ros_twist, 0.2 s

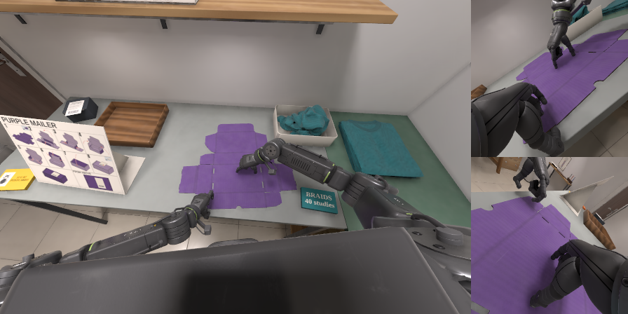R 446 -90 13, 1 -1 -100, 14 99 -1, 49, tips 12 -2 105, 10 82 105, 5 37 61, -8 34 54, -18 33 49. L 304 74 18, 4 -24 -97, -96 26 -10, 30, tips 13 -10 91, 13 -69 92, 5 -36 62, -8 -34 56, -18 -33 50. Base. Head -6 57. Camera 118 -6 663, 54 -5 -84, -10 -100 0

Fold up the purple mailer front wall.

right_twist: {linear: {x: 0.000, y: 0.000, z: 0.000}, angular: {x: 0.00, y: 0.00, z: 0.00}}
right_gripper: {position: 0.050}
right_thumb: {thumb_x: 0.000, thumb_y: 0.000, thumb_z: 0.000}
right_index: {index_x: 0.000, index_y: 0.000, index_z: 0.000}
right_middle: {middle_x: 0.000, middle_y: 0.000, middle_z: 0.000}
right_ring: {ring_x: 0.000, ring_y: 0.000, ring_z: 0.000}
right_little: {little_x: 0.000, little_y: 0.000, little_z: 0.000}
left_twist: {linear: {x: 0.005, y: -0.181, z: -0.007}, angular: {x: 0.15, y: -0.23, z: 0.09}}
left_gripper: {position: 0.030}
left_thumb: {thumb_x: 0.000, thumb_y: 0.000, thumb_z: 0.000}
left_index: {index_x: 0.000, index_y: 0.000, index_z: 0.000}
left_middle: {middle_x: 0.000, middle_y: 0.000, middle_z: 0.000}
left_ring: {ring_x: 0.000, ring_y: 0.000, ring_z: 0.000}
left_little: {little_x: 0.000, little_y: 0.000, little_z: 0.000}
cmd_vel: {linear: {x: 0.000, y: 0.000}, angular: {z: 0.00}}
head: {pan: 0.00, tilt: 0.00}
